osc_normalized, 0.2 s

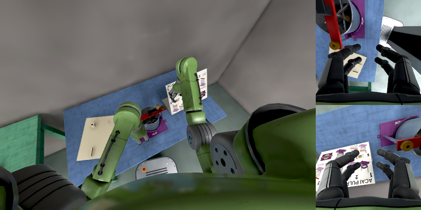R 471 -227 300, 0 0 -100, -9 100 0, 41, tips 18 -29 146, 18 28 146, -18 28 147, -18 -29 146. L 281 37 315, 4 -5 -100, -97 -26 -3, 35, tips 18 25 147, 18 -26 147, -18 -25 147, -18 25 147. Base. Camera 98 -14 901, 50 -11 -86, -21 -98 0

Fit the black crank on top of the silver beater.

done
